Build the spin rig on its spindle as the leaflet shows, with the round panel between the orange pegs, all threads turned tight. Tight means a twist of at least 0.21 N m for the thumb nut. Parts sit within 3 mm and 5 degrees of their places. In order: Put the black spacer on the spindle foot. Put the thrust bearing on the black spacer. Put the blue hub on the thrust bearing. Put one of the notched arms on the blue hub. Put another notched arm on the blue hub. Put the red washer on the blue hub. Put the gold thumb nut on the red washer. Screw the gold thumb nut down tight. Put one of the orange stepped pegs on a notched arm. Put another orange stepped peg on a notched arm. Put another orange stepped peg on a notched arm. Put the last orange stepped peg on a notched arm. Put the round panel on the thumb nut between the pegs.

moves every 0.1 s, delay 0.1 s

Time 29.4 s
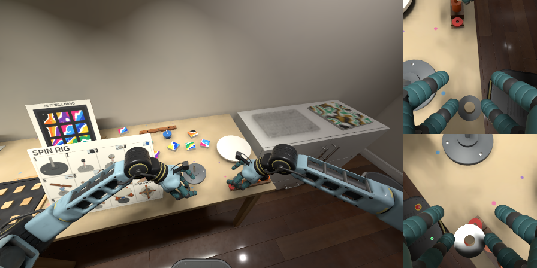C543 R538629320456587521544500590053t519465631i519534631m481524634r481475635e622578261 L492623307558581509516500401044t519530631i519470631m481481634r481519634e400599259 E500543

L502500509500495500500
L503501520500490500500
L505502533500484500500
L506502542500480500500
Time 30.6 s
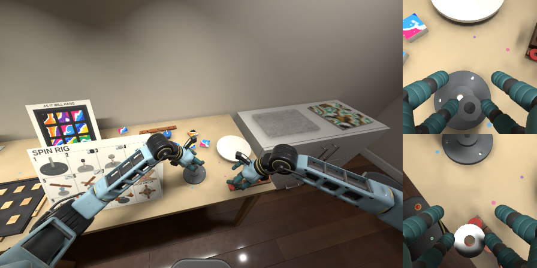C543 R538629320456587521544500590053t519465631i519534631m481524634r481475635e622578261 L496627340546581536563499422044t519530631i519470631m481481634r481519634e416604271 E500543

hold
hold
L499500499
hold
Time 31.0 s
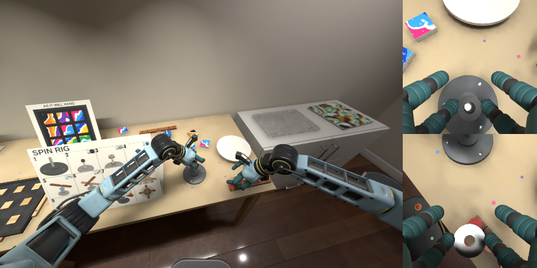C543 R538629320456587521544500590053t519465631i519534631m481524634r481475635e622578261 L496628343543581539568500426044t519530631i519470631m481481634r481519634e418604271 E500543

hold
hold
L499499499
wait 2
L498501500
L497504500
L497507500
L498508499
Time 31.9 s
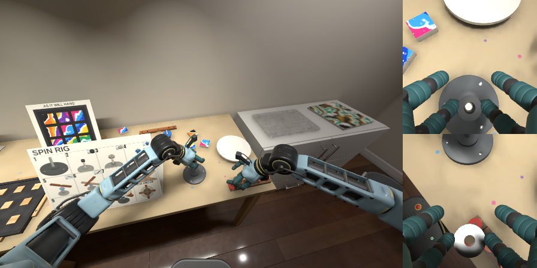C543 R538629320456587521544500590053t519465631i519534631m481524634r481475635e622578261 L496629343543581540568500426044t519530631i519470631m481481634r481519634e417604271 E500543

L499508499
L500509499
L500512499
L500515499
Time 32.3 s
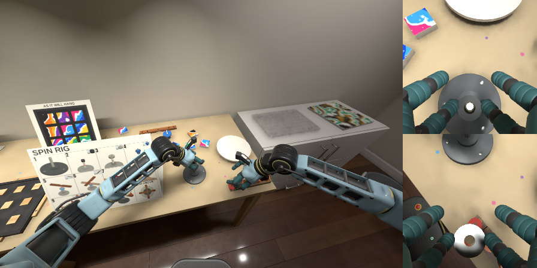C543 R538629320456587521544500590053t519465631i519534631m481524634r481475635e622578261 L495632343543581539568500426044t519530631i519470631m481481634r481519634e417605270 E500543

L499521499
L499526499
L499527499
L499524499
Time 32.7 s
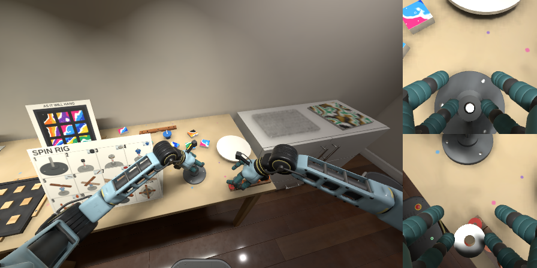C543 R538629320456587521544500590053t519465631i519534631m481524634r481475635e622578261 L495638343543581539568500426044t519530631i519470631m481481634r481519634e417606269 E500543

L500518499
L500513499
hold
hold
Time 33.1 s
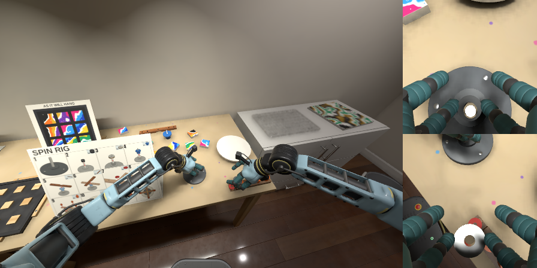C543 R538629320456587521544500590053t519465631i519534631m481524634r481475635e622578261 L495645343543581539568500426044t519530631i519470631m481481634r481520634e418608267 E500543

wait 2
Lm500509498r500491498
Lm500503499r500497499
Lt500501500i500499500m500499500r500501500
L499500499t500504500i500496500m500497500r500503500
Lt500503500i500497500m500496499r500504499
Lt500499500i500501500
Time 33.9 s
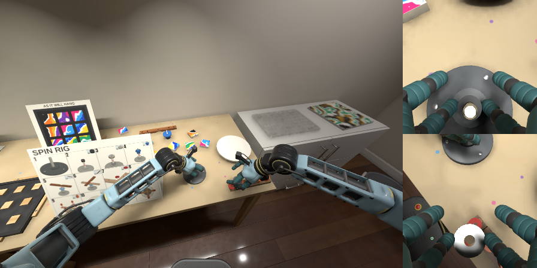C543 R538629320456587521544500590053t519465631i519534631m481524634r481475635e622578261 L495646343543581540568500426049t519533631i519468631m481478634r481522634e418608267 E500543

Lt500496500i500504500m500493498r500507498
Lt500496500m500492498r500508498
L500498499m500495498r500505498
L500491499m500498499r500501499
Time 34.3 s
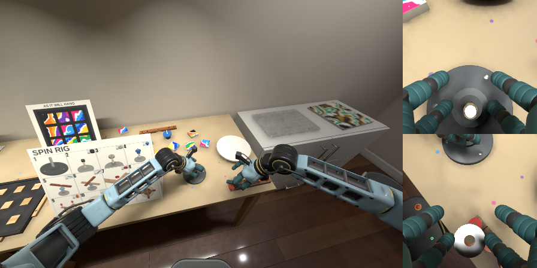C543 R538629320456587521544500590053t519465631i519534631m481524634r481475635e622578261 L495646343543581540568500426042t519529631i519471631m481471632r481529632e418608267 E500543

L500482499t500499500m500501499e501499502
L499466499
L499452499
L498442499501501500500
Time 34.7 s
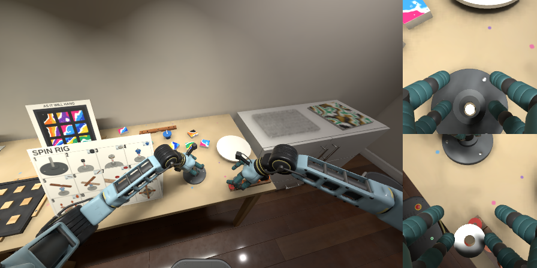C543 R538629320456587521544500590053t519465631i519534631m481524634r481475635e622578261 L495639343543581540568500426041t519528631i519471631m481472631r481529632e418607268 E500543

R497499500500501500500 L497436499501502500500
R487498506500504500500 L495434498e498482519
R473497513500509501500 L492432497500503500500e499481520
R457495521500515501500 L489433497500503499500
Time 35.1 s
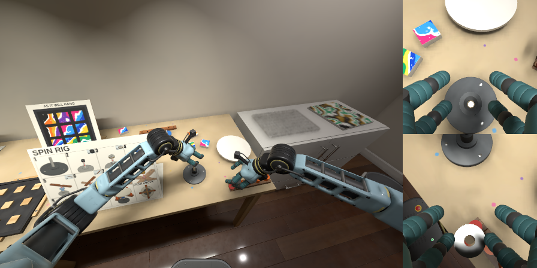C543 R535629322456587523547501588053t519465631i519534631m481524634r481475635e619580264 L494617343544580540566500425041t519528631i519471631m481472631r481529632e416601275 E500543

R444493527501519501500 L485433497500503499500
R436491531501522501500 L480435497500503499500
R432490533501523502500 L475436495500503499500
R431492533502524502500 L469439494500503499500e489476511
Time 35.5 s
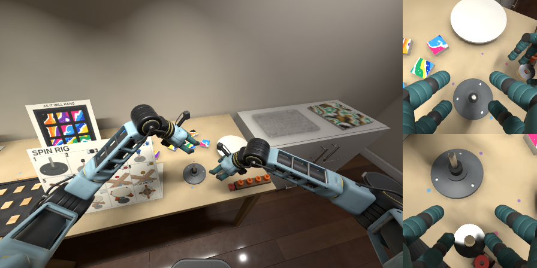C543 R516627332461587531565502576053t519465631i519534631m481524634r481475635e604589278 L489596342546580538564500423041t519528631i519471631m481472631r481529632e414593280 E500543

R433496532502524502500 L463443493501503500500e486478507
R440501528502521501500 L455451492501503500500e481481500
R451505522502518501500 L448459491501503500500e476483493
R468505514 L442471490500503499500e471489484
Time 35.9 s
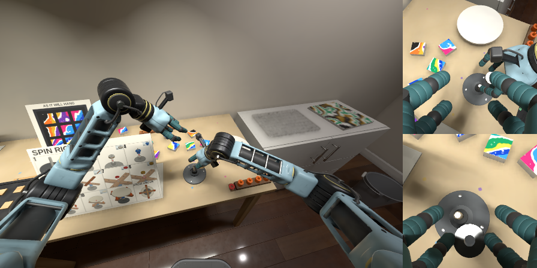C543 R499627341468586539580502560053t519465631i519534631m481524634r481475635e587592286 L478581340548579538562500421041t519528631i519471631m481472631r481529632e410588281 E500543

R483503506 L440482489500503499500e469493478
L446494490500503500500e471499474
L455501492
L471504495
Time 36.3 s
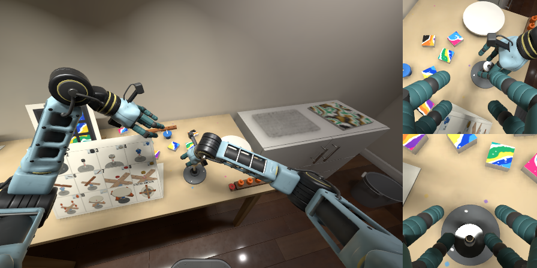C543 R493628343471586543584502554053t519465631i519534631m481524634r481475635e578593289 L460575337550578537559500419041t519528631i519471631m481472631r481529632e401585274 E500543

hold
hold
hold
L501499498500500500500
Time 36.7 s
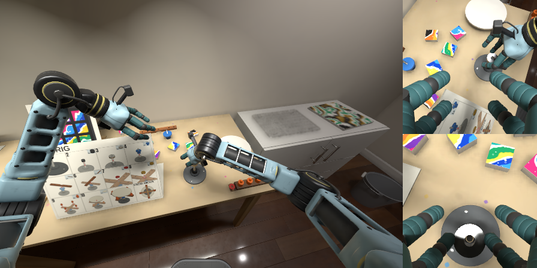C543 R492628343471585543584502554053t519465631i519534631m481524634r481475635e578593289 L454576336550579536559500419041t519528631i519471631m481472631r481529632e397586270 E500543

L501499498
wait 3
R502499499 L502500499
R503499499
hold
L502499499
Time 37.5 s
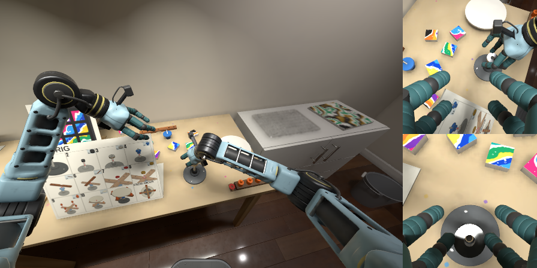C543 R493628343471585543584502554053t519465631i519534631m481524634r481475635e578593289 L455576336550579536559500419041t519528631i519471631m481472631r481529632e397586270 E500543

hold
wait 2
R500502499
R499506499
R498508499
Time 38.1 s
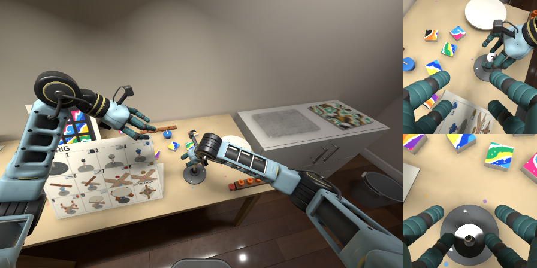C543 R493628343471585543584502554053t519465631i519534631m481524634r481475635e578593289 L455576336550579536559500419041t519528631i519471631m481472631r481529632e397586270 E500543

R499509499
R500509499
R501509499
R501511499
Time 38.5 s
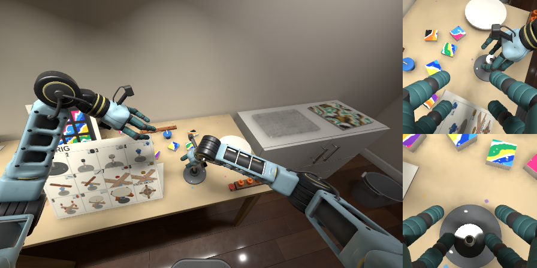C543 R492632344471585543584502554053t519465631i519534631m481524634r481475635e578594288 L455576336550579536559500419041t519528631i519471631m481472631r481529632e397586270 E500543

R501515499
R501520499
R501523499
R501520499
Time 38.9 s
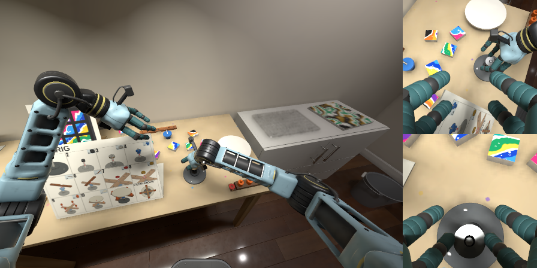C543 R492637344471586543584502554053t519465631i519534631m481524634r481475635e578596287 L455576336550579536559500419041t519528631i519471631m481472631r481529632e397586270 E500543

R501515499
R501509499
hold
hold
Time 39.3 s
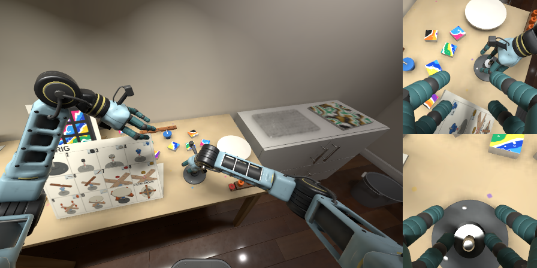C543 R492642343471586543584502554053t519465631i519534631m481524634r481475635e577597286 L455576336550579536559500419041t519528631i519471631m481472631r481529632e397586270 E500543

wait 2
Rm500495499r500505499
Rm500499500r500499500
Rt500498500i500502500m500502500r500498500
Rt500495500i500505500m500504499r500496499
Rt500489500i500511500m500514497r500487497
Rt500488500i500513500m500523497r500478496
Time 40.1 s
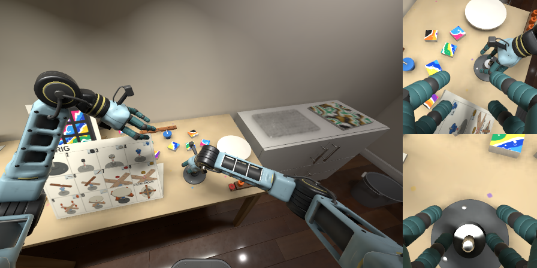C543 R492642343471585543584502554059t519462631i519537631m481527634r481471635e578597286 L455576336550579536559500419041t519528631i519471631m481472631r481529632e397586270 E500543

Rt500494500i500507500m500517498r500484497
Rt500501500i500501500m500509498r500493498
R500494499i500498500m500501499r500500499
R500485499
